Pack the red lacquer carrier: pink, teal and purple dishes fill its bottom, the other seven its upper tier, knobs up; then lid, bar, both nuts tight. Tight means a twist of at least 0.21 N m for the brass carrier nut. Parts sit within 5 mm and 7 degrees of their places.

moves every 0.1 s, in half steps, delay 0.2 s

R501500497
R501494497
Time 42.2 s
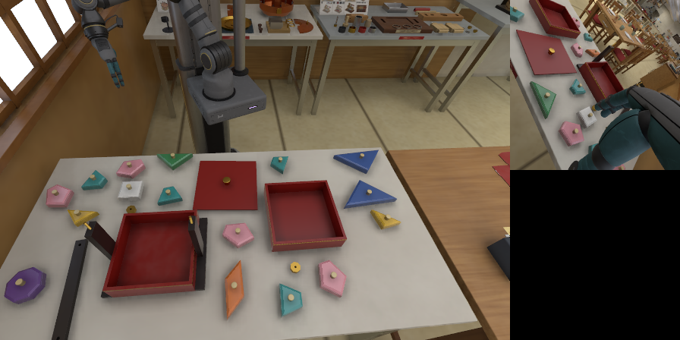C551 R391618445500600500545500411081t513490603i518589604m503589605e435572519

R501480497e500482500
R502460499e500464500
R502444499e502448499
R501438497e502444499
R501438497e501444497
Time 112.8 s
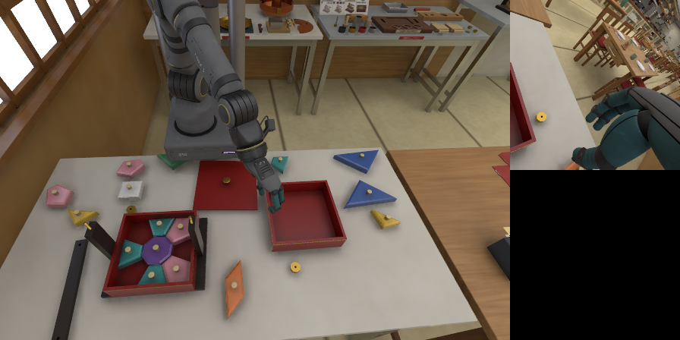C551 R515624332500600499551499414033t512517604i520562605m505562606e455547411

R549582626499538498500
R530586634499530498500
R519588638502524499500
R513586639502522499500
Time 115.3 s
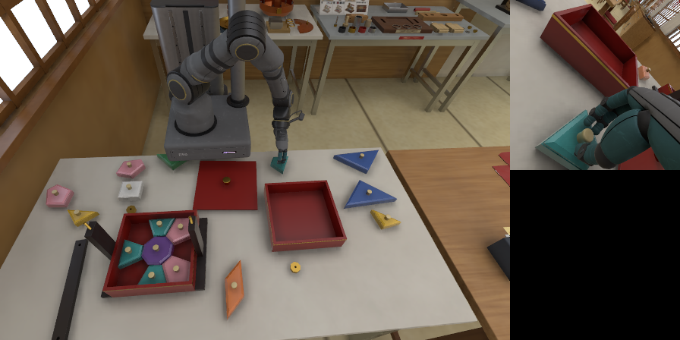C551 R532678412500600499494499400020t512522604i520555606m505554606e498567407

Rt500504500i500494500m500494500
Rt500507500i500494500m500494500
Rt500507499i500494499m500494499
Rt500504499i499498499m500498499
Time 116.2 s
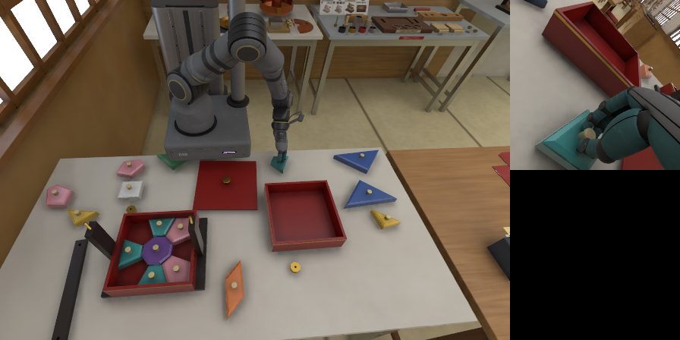C551 R532679412500600500494500400007t513527605i520547605m505546605e499568407

hold
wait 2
R496496497
hold
hold
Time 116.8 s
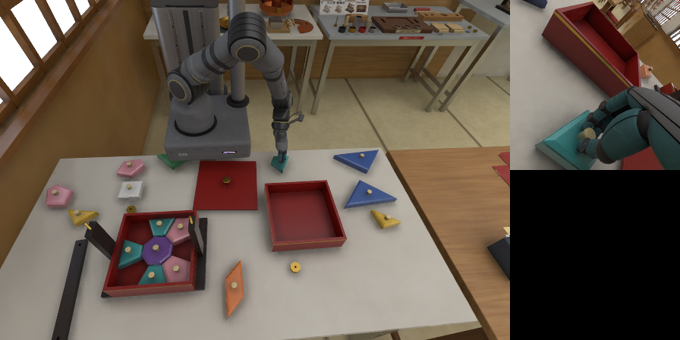C551 R532679412500600500494500400007t513527605i520547605m505546605e499568407

R499498498
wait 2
R499496498
R497488499
R497468499
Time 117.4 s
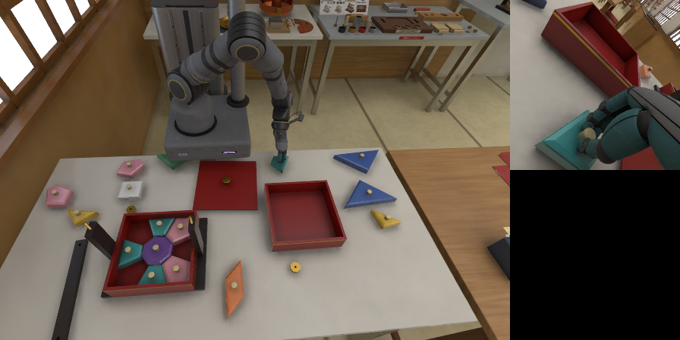C551 R532679412500600500494500400007t513527605i520547605m505546605e498567407

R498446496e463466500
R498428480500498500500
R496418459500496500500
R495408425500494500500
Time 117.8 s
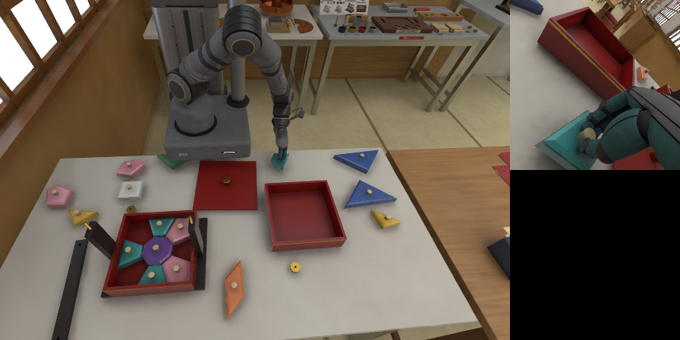C551 R532672411500600500495500400007t513527605i520547605m505546605e493563407

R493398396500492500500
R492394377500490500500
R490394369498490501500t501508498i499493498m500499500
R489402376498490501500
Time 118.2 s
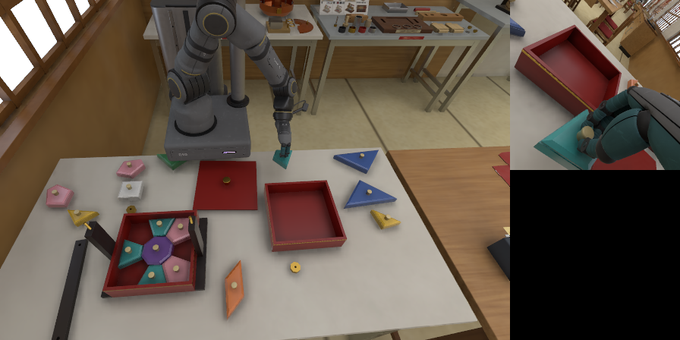C551 R531656397500600501499501400005t512528604i520549606m505543604e476551410

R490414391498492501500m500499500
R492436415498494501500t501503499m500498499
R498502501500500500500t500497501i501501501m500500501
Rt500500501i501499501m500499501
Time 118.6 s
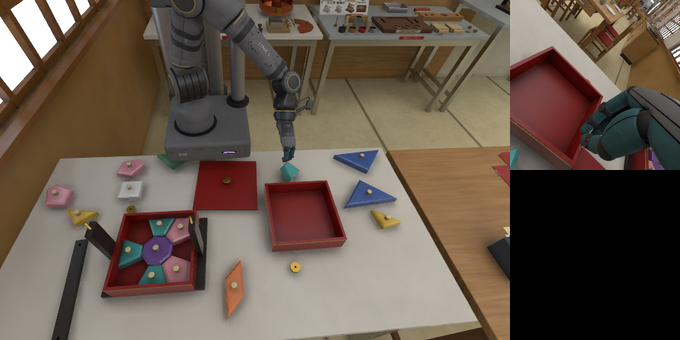C551 R530642379500600500503500400000t513534603i519543604m505543604e465547418

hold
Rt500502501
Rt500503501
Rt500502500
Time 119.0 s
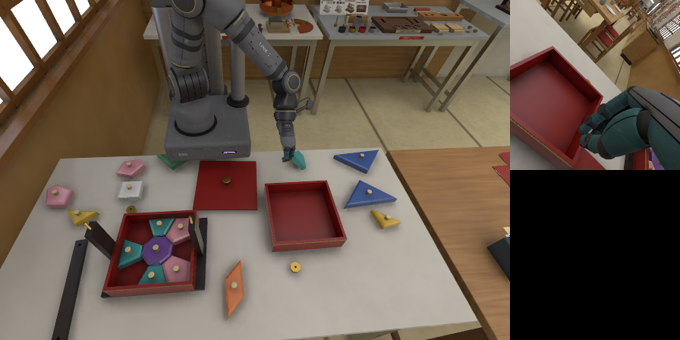C551 R530645382500600500502500400000t513533604i520542605m505542605e466547417

Rt500499500i500503500m500502500
Rt500491500i501510501m500511500
Rt500484500i501517500m500514500
Rt500484500i500516500m500517500
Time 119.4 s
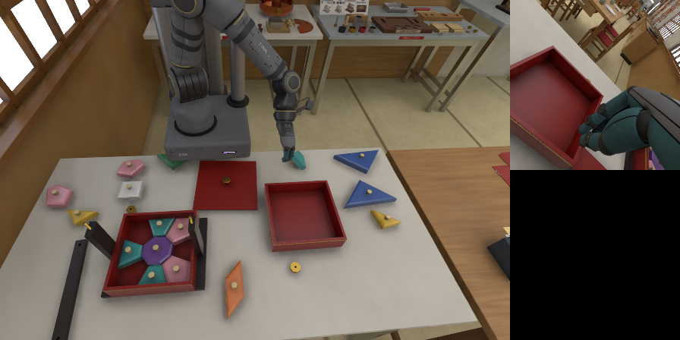C551 R530645383500600500502500400001t513532605i521545605m505545605e467547417

Ri499511499
hold
hold
hold
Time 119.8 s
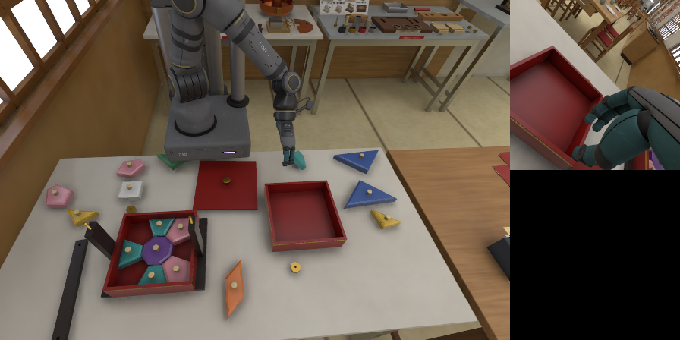C551 R530645383500600500502500400032t513517605i520561605m505562605e467547417

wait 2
R500484500
R504464498500498500500
R527454499500480500500
R561454499500456500500
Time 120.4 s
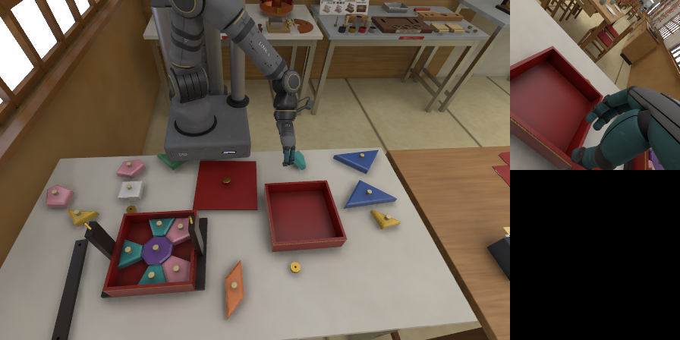C551 R530643383500600500503500400033t512516605i520562605m505562605e466547418

R591460500500432500500
R607462500500416500500
R603458505500406500500
R593452508501402497500
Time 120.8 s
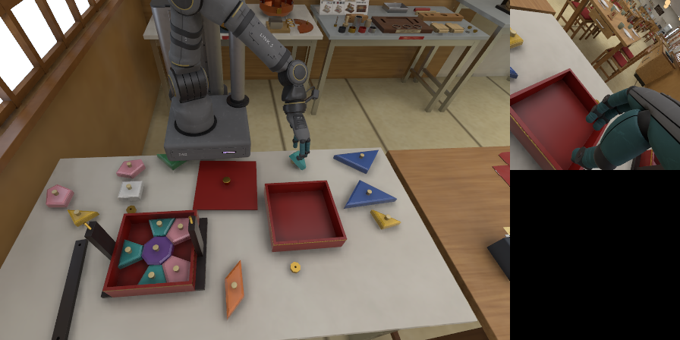C551 R543636383499600501534501406033t512516605i520562605m505562605e466547417

R576446513501400497500
R560448517501398497500e483504466
R539466526500398496500e476510445
R520492537500400496500e470522416
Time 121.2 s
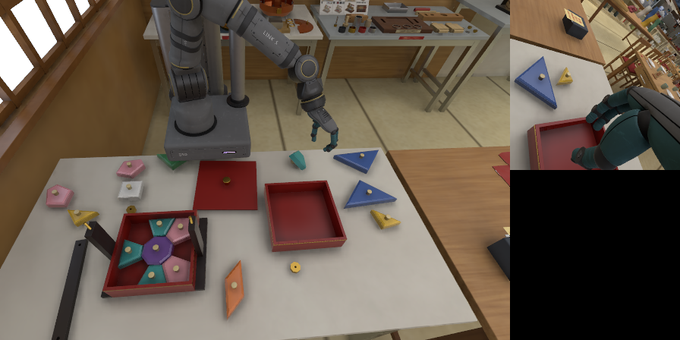C551 R556628385498600501579502438034t512516605i520562605m505562605e465547414

R500530550500400496500
R485568563500400496500
R475600575501400497500
R470622583501404497500
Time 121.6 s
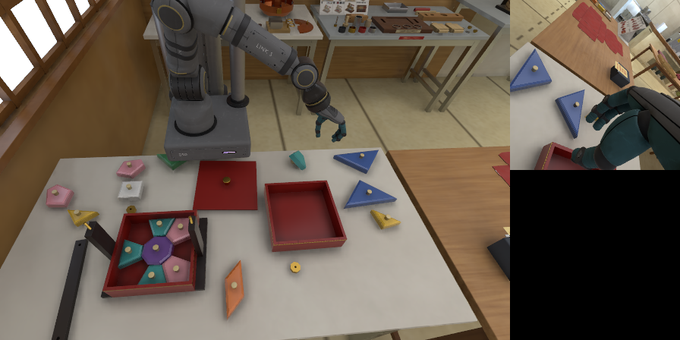C551 R558631393499600500600501490034t512516605i520562605m505562605e461552398

R468634586502406499500
R467638589502406499500
R467628585502412499500
R471616575502422499500
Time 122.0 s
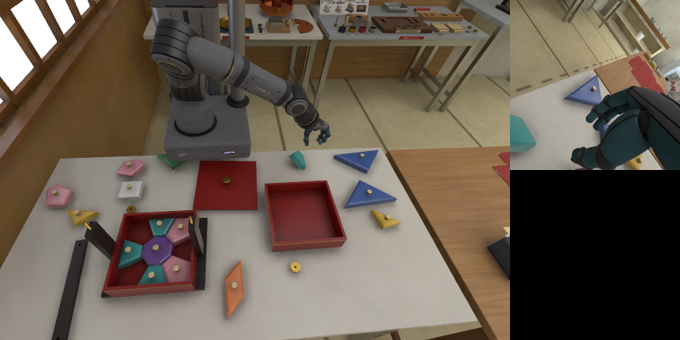C551 R553653406499600499590501544034t512516605i520562605m505562605e464568378

R475592559502438499500
R480568543502454499500
R487540526500472500500
hold
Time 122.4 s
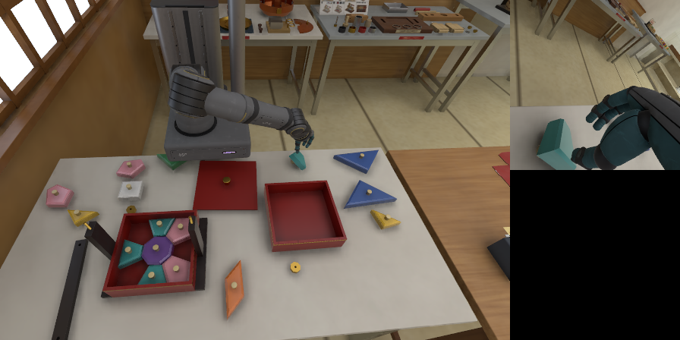C551 R550669417500600500567500575034t512516605i520562605m505562605e470586369

hold
hold
R499500498
Rt500500499
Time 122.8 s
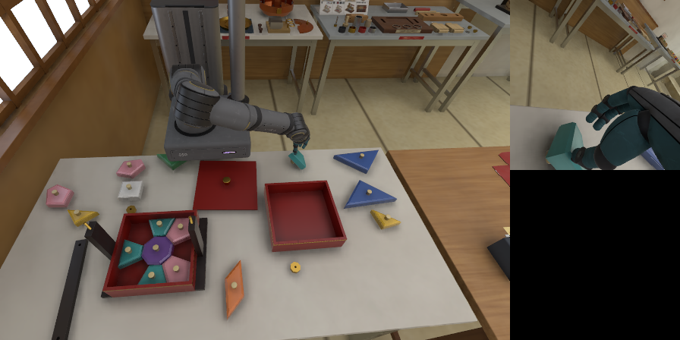C551 R549672419500600500562500579033t512516605i520562605m505562605e471588368

R499494498
R497476499
R497448499
R498416501
R499390498t500500501e464468506
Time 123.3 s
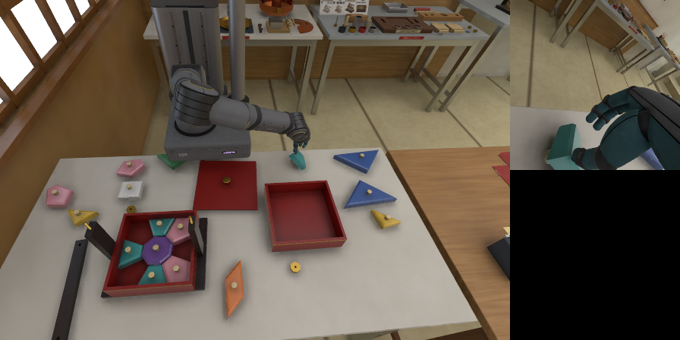C551 R549669419500600500562500579033t512516604i520562605m505562605e470587369

R497374499
R497372499
R497384499
R497402499
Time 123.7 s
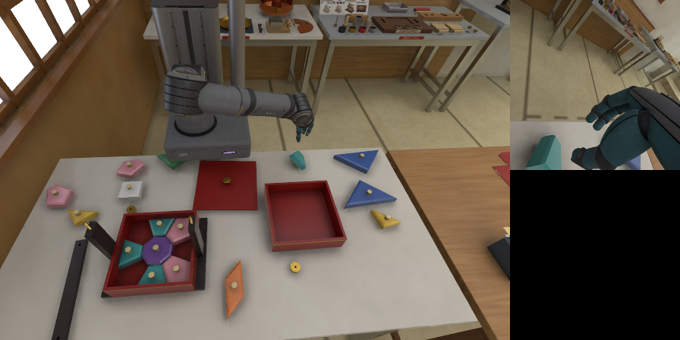C551 R549650419500600500562500578034t512516605i520562605m505562605e464581370

R497426499
R499446498
hold
hold
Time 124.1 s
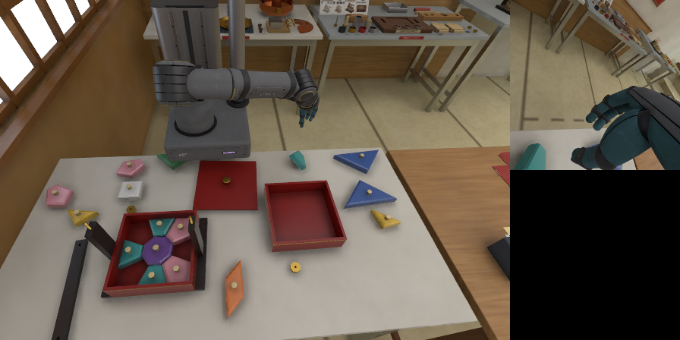C551 R549636419500600500562500578033t512516605i520562605m505562605e461577372

hold
hold
R498498501
B497501500
B489502500
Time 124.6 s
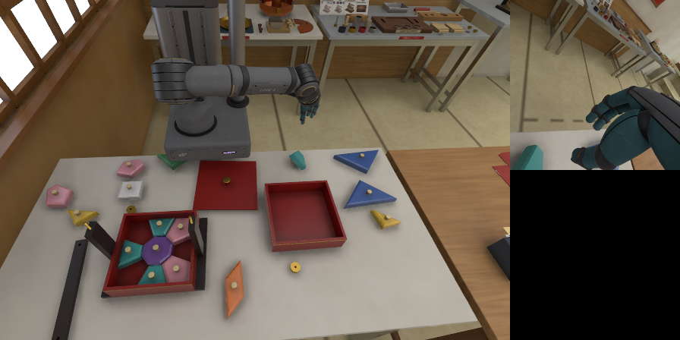C551 R549634419500600500562500578033t512516605i520562605m505562605e461576372

B478504500
B467506500
B458508499
B451510499
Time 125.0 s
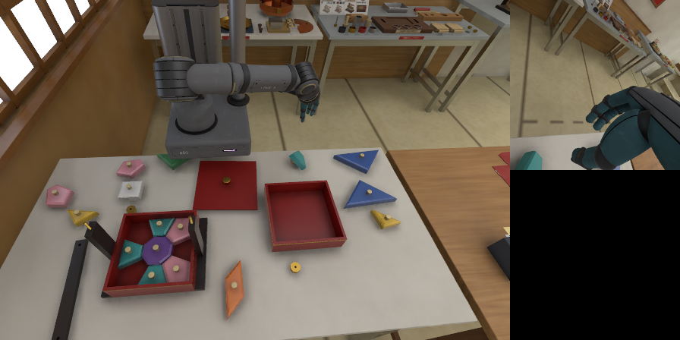C551 R549634425500600500562500578033t512516605i520562605m505562605e462576381

R498498501 B444512499
B439512499
B435513499
B433513500
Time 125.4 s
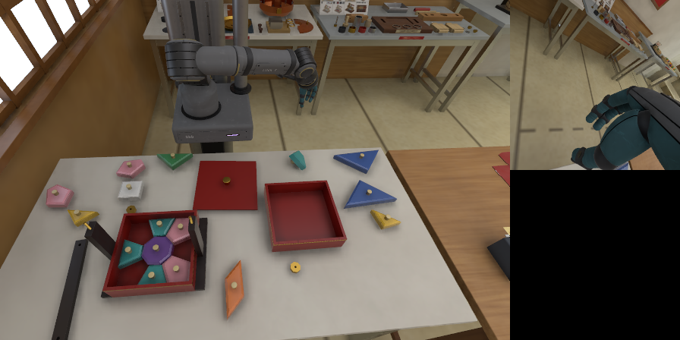C551 R552634447500600500562500578033t512516605i520562605m505562605e464576405

B434513500
B436513499
B439512499
B444511499
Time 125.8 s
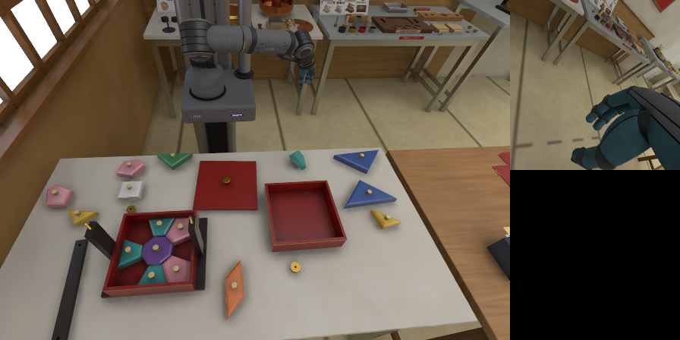C551 R554634477500600500562500578033t512516605i520562605m505562605e467576434

B451510500
B459508500
B468506500
B478504499
